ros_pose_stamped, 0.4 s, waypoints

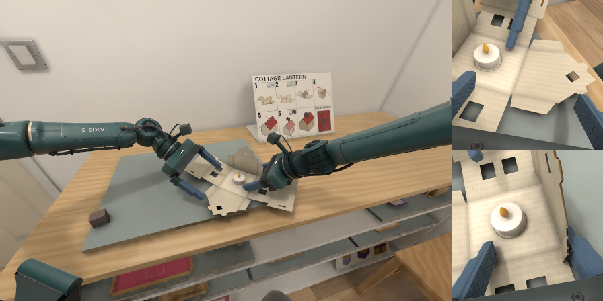R 495 40 35, 22 68 -70, 96 -26 5, 72. L 426 158 67, -1 -80 -60, -99 8 -9, 110. Base. Camera 114 23 394, 80 22 -56, 26 -96 0
right_pose: {position: {x: 0.4949, y: 0.0399, z: 0.0345}, orientation: {x: -0.726, y: -0.568, z: -0.322, w: 0.215}}
right_gripper: {position: 0.0721}
left_pose: {position: {x: 0.4263, y: 0.1582, z: 0.0670}, orientation: {x: 0.591, y: -0.670, z: 0.334, w: 0.300}}
left_gripper: {position: 0.1100}
base: {forward: 0.0000, left: 0.0000, turn_left: 0.000}

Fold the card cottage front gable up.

right_pose: {position: {x: 0.4950, y: 0.0399, z: 0.0300}, orientation: {x: -0.725, y: -0.571, z: -0.321, w: 0.211}}
right_gripper: {position: 0.0720}
left_pose: {position: {x: 0.4162, y: 0.1630, z: 0.0638}, orientation: {x: 0.592, y: -0.659, z: 0.349, w: 0.307}}
base: {forward: -0.0001, left: 0.0000, turn_left: 0.000}
